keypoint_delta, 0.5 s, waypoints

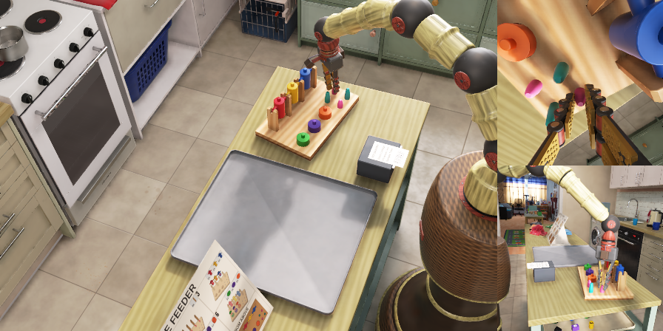R 198 1519 1586, 13 99 7, -42 -1 91, 15. Base. Camera 1580, -6 77 63, 100 7 0

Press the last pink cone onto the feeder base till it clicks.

R500500500517500464483500537 B500500500
